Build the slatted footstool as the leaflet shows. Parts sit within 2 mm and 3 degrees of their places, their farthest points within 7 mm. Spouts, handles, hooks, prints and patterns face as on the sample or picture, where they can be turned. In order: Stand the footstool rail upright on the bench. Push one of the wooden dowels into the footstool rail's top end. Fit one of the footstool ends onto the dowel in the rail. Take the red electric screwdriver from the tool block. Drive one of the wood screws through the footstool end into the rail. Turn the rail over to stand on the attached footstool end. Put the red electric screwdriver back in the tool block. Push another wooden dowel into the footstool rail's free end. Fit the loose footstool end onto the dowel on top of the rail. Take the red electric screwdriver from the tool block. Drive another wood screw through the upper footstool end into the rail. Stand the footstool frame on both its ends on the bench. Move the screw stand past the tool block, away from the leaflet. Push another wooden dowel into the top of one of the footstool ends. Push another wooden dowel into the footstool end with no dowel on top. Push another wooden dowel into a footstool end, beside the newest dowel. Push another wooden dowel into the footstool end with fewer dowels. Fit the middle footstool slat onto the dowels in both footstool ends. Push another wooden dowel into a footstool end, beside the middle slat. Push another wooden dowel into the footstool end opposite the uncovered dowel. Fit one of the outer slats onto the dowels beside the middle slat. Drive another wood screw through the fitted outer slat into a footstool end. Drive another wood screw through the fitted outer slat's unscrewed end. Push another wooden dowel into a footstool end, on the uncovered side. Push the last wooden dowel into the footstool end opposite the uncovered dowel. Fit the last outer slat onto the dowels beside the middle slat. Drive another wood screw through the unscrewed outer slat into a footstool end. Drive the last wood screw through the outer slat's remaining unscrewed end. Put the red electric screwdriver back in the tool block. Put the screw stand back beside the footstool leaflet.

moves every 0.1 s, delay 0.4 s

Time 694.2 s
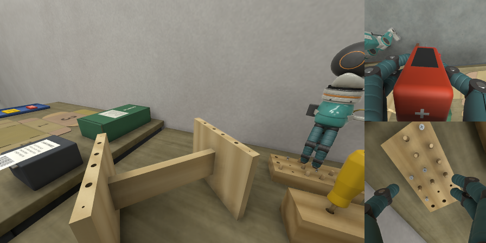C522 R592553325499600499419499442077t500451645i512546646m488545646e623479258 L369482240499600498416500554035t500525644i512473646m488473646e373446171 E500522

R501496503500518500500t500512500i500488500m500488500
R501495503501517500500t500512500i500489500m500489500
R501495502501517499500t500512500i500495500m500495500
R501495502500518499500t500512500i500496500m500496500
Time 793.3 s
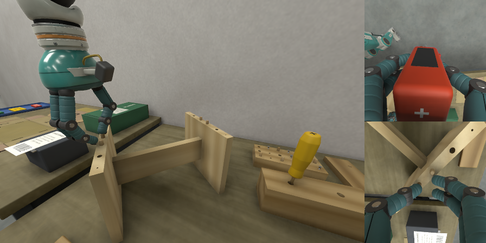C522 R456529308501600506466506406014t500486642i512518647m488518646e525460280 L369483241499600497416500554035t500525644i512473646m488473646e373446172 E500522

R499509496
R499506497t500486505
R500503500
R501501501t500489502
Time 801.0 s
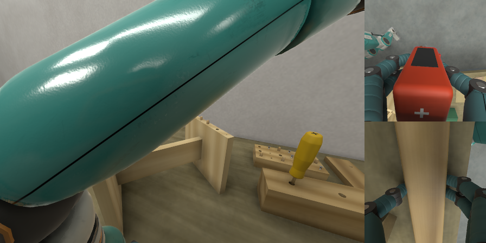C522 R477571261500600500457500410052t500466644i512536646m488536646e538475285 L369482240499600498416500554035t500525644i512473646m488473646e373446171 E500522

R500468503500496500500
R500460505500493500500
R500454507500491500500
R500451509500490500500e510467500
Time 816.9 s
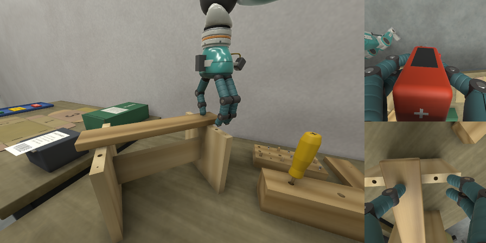C522 R518525327501600498543497410062t500462644i512540646m488540646e579459286 L369483240499600498416500554035t500525644i512473646m488473646e373446172 E500522

hold
Rt500492503
Rt500491503
hold
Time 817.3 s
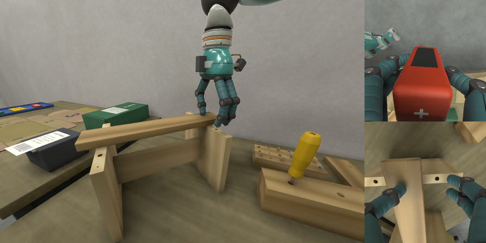C522 R518525327500600500542500409061t500462644i512540646m488540646e580459286 L369483241499600497416500554035t500525644i512473646m488473646e373446172 E500522

Rt500490503
Rt500490504
R501519498t500489504
R501517498
R501515498t500488502
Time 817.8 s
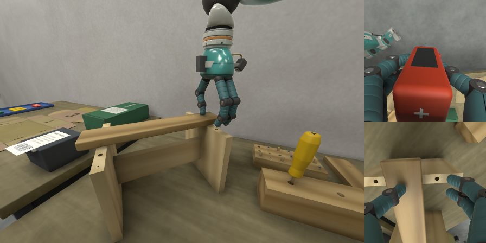C522 R518525327500600501542501409061t500462644i512540646m488540646e581459286 L369483240499600497416500554035t500525644i512473646m488473646e373446172 E500522

R501512499t500488502
R500509499t500488501
R500505500t500488501
R499503501
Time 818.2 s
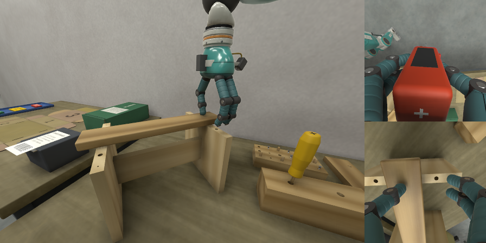C522 R518525327500600500542500409062t500461646i512540646m488540646e581459286 L369482240499600498416500554035t500525644i512473646m488473646e373446172 E500522

R500503500t500493500
R500503499t500497499
Rt500499499
Rt500502499
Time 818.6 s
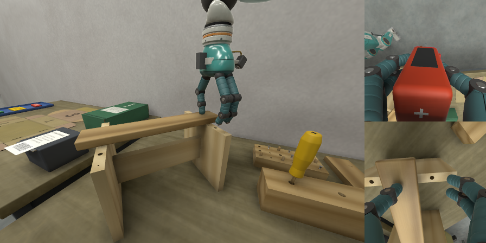C522 R518524326501600498543497410069t500454647i512540646m488540646e580459285 L369482240499600498416500554035t500525644i512473646m488473646e373446171 E500522

Rt500504499
Rt500505499
Rt500506499
Rt500502500i500497500m500497500
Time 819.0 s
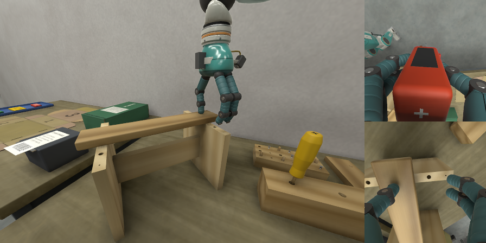C522 R518524326502600496543495410073t500450646i512540646m488540646e579459286 L369482240499600498416500554035t500525644i512473646m488473646e373446171 E500522

R500501501501500501500t500509500i500489500m500489500
R501498501504501502500t500512500i500488500m500488500
R504491501504502502500t500512500i500488500m500488500
R509485501501502501500t500512500i500488500m500488500
R522487501500505500500t500512500i500488500m500488500
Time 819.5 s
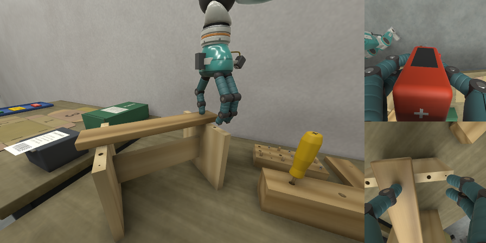C522 R518524326502600495543495410067t500455645i512539646m488539646e579459286 L369482240499600498416500554035t500525644i512473646m488473646e373446171 E500522

R537493502500509500500t500512500i500495500m500494500e527493490
R548498503499512500500t500510500i500495500m500495500e534495486
R553500503499513500500t500505500i500497500m500497500e535497484
R556501503499513500500t500502499
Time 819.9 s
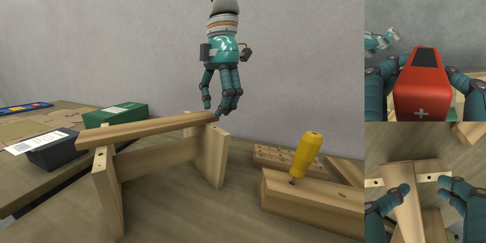C522 R521519326500600500540500408038t500469646i512525647m488525646e582457284 L369482240499600498416500554035t500525644i512473646m488473646e373446171 E500522

R554500503500513500500t500511496i500490497m500490497
R553501503500513499500t500504499i500497499m500498499
R555502502500513499500t500511496i500492497m500493497
R554503503500513500500t500495502i500504501m500504501e523498481
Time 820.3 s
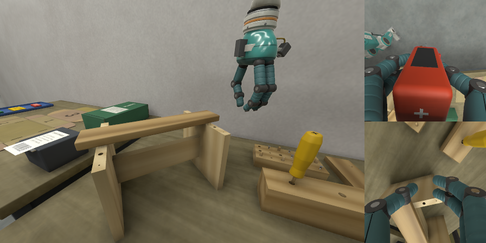C522 R542518328500600499523499403021t500480645i512519647m488518646e596454279 L369482240499600498416500554035t500525644i512473646m488473646e373446171 E500522

R553506503499514500500t500495502m500504502
R548516502499514499500i500505502
R542531502500514499500
R535539502500514499500
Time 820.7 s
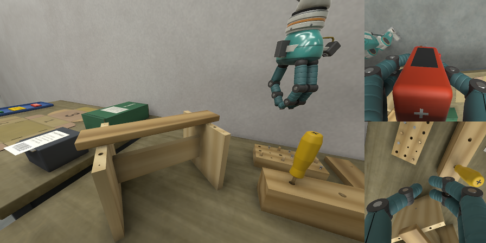C522 R566518329500600499504499400007t500488643i512512645m488513644e609455270 L369482240499600498416500554035t500525644i512473646m488473646e373446171 E500522

R530544501500513499500
R528547501500513500500e505518498
R527546501501513500500e503517499
R524540500501511499500
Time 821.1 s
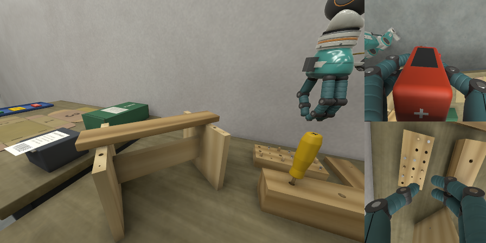C522 R586527330500600499482499402018t500482645i512517646m488517647e617458264 L369483240499600498416500554035t500525644i512473646m488473646e373446171 E500522

R518529501501508499500
R510519500500505500500
R504507500
hold
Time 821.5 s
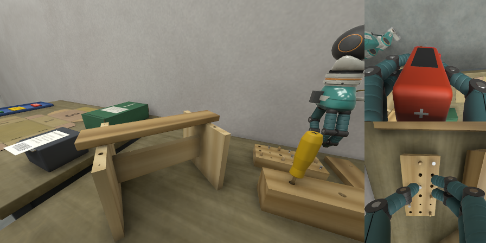C522 R598547331500600499463499407018t500482645i512517646m488517647e619466263 L369482240499600498416500554035t500525644i512473646m488473646e373446171 E500522

hold
R499507501
R499514502501499500500
R499517501
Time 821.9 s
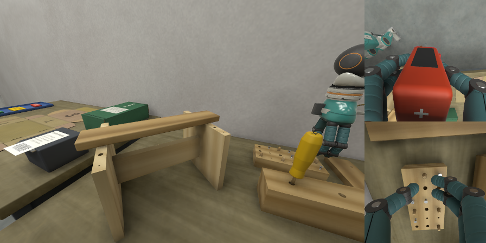C522 R602553331500600499458499409018t500482645i512517646m488517647e619470263 L369482240499600498416500554035t500525644i512473646m488473646e373446171 E500522

R500516501
R500513500
R500508500
R500504500
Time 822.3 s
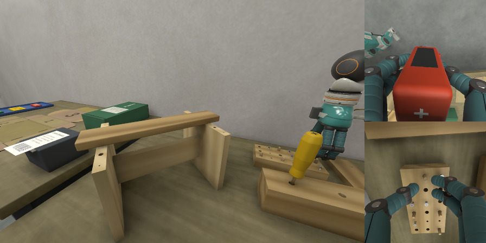C522 R601557331500600500459500409018t500482645i512517646m488517647e618472263 L369482240499600498416500554035t500525644i512473646m488473646e373446171 E500522

hold
hold
R501501499t500503500i500496500m500496500
R501502499501501501500t500504500i500495500m500495500
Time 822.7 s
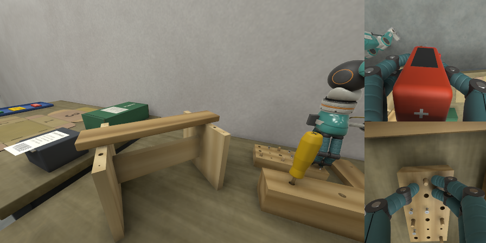C522 R601562332500600500459500409018t500482645i512517646m488517647e618475264 L369482240499600498416500554035t500525644i512473646m488473646e373446171 E500522

Rt500504500m500495500
R501501500500500500500t500504500i500495500m500495500
Rt500504500i500495500m500495500
Rt500504500i500495500m500495500
Rt500504500i500495500m500495500
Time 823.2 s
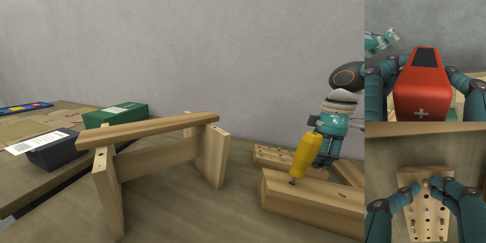C522 R602562331500600501458500409012t500485645i512514647m488514647e618475264 L369482240499600498416500554035t500525644i512473646m488473646e373446171 E500522

Rt500504500i500495500m500495500
Rt500501500i500499500m500499500
Rt500504498i500495498m500497499
Rt500509496i500492496m500495497
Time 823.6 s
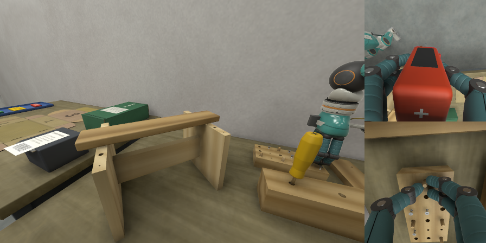C522 R602562331500600500458500409004t500489645i512509647m488510647e618475264 L369482240499600498416500554035t500525644i512473646m488473646e373446171 E500522

Rt500512494i500489495m500492496
hold
Ri500488495m500495498
hold
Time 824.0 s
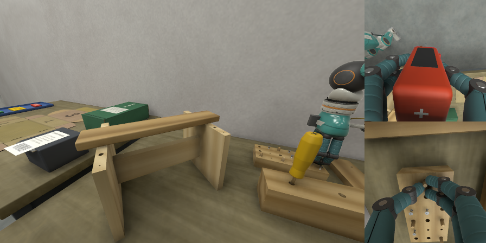C522 R602562331500600500458500409001t500490646i512509647m488506646e618475264 L369482240499600498416500554035t500525644i512473646m488473646e373446171 E500522

hold
R500497500
R499492500
R499483500
R497477500t500507497i500489495m500498499
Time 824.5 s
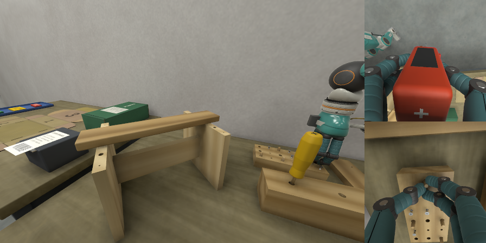C522 R602562331500600500458500409000t500493644i512508647m488501644e618475264 L369482240499600498416500554035t500525644i512473646m488473646e373446171 E500522

R488470497500498500500t500503499i500492497m500501501e503481498
R477467494500495500500e502479498
R468467492499493500500e500481499
R460468490499492500500t500505498e496483502
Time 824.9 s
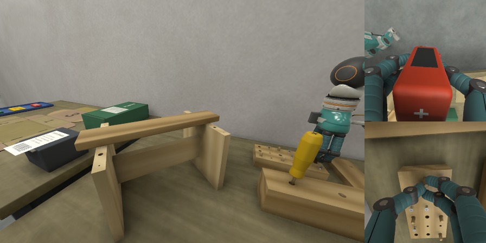C522 R601560331500600500458500409000t500493644i512508647m488501644e619473263 L369482240499600498416500554035t500525644i512473646m488473646e373446171 E500522

R457471489499492500500
R457469489499492500500
R457472488499491500500
R457471489499491500500
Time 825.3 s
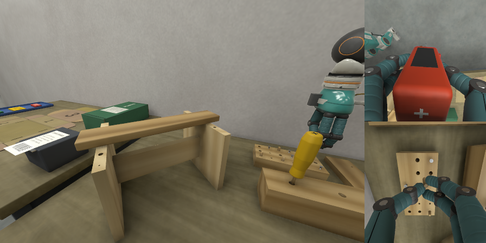C522 R592545329500600500464500407000t500492645i512508647m488502645e620465262 L369482240499600498416500554035t500525644i512473646m488473646e373446171 E500522

R457471490499492500500
R456471490499492500500e482485513
R453476488499491500500e479486515
R452482488499491500500e476491517
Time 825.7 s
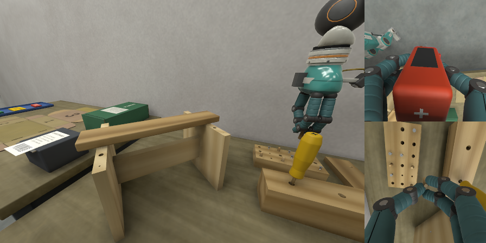C522 R574532324501600500476500403000t500492645i512508647m488502645e617459264 L369483240499600497416500554035t500525644i512473646m488473646e373446171 E500522

R450490487499491500500e473496518
R448495487499491500500e470498519
R447499487499491500500e466499519
R448501487499491500500e464501518
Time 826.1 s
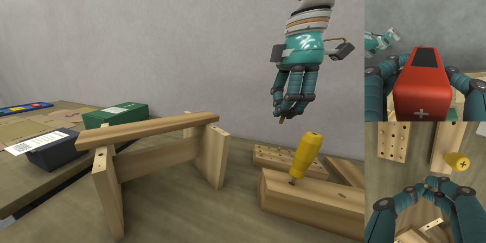C522 R554520319501600499489499401000t500492645i512508647m488502645e609453270 L369482240499600497416500554035t500525644i512473646m488473646e373446171 E500522

R448499488500492500500e462500516
R448501487500492500500e460501515
R448501487500491500500e458501513
R448499487499491500500e456500511
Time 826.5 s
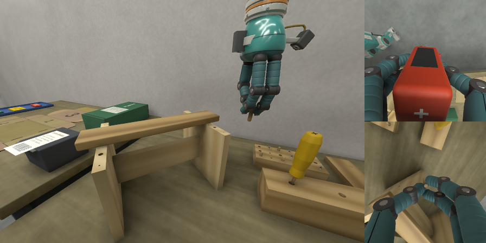C522 R532517313502600497503497400000t500492645i512508647m488502645e596452278 L369482240499600497416500554035t500525644i512473646m488473646e373446171 E500522

R448500487499492500500e454501508
R448500486499492501500e453502505
R448499487500491501500
R448500487500491500500
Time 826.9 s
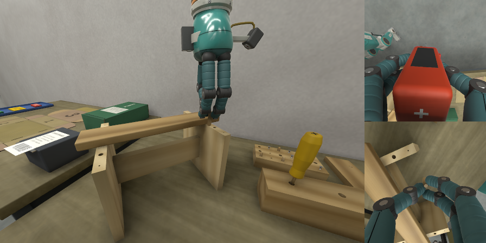C522 R509517307503600498516497401000t500492645i512508647m488502645e579452284 L369482240499600497416500554035t500525644i512473646m488473646e373446171 E500522

R448500487500491500500
R450500487499492501500
R459500489499493501500e459501491 Lt500456474m500539483
R469500492500495500500
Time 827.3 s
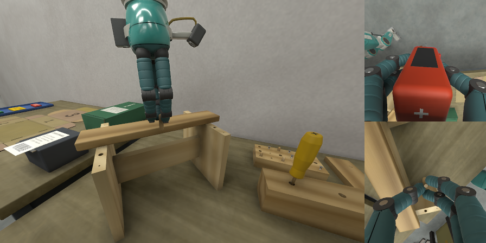C522 R486517301504600497528496404000t500492645i512508647m488502645e558453287 L369482240499600498416500554035t500525644i512473646m488473646e373446171 E500522

R484500496
R495500499
hold
hold
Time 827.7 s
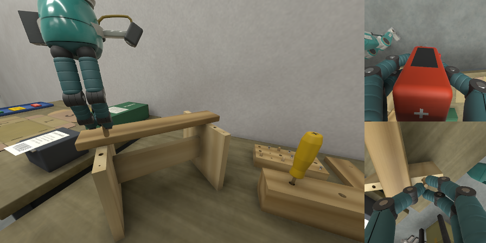C522 R465517296504600495540494409000t500492645i512508647m488502645e537454284 L369482240499600497416500554035t500525644i512473646m488473646e373446171 E500522

R503504501500499500500
R505509502500499499500t500504498i500491496m500500499
R507514503500500497500
R506516502499500497500
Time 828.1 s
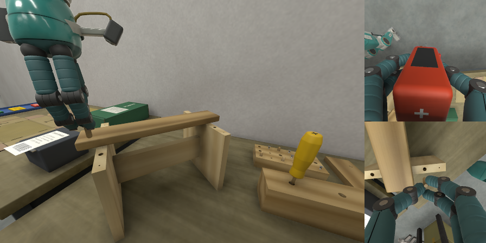C522 R461517295505600496542494409000t500492645i512508647m488502645e532454282 L369482240499600498416500554035t500525644i512473646m488473646e373446171 E500522

R502515500
R499511499
R498507499
R499504500
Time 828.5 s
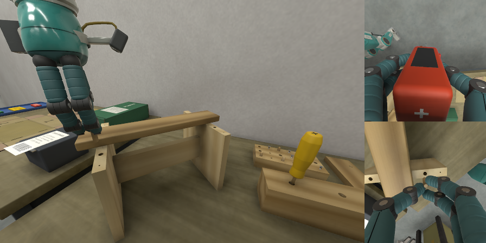C522 R463520296506600496542494410000t500492645i512508647m488502644e533456283 L369482240499600498416500554035t500525644i512473646m488473646e373446171 E500522

R500502500
hold
hold
R500500500
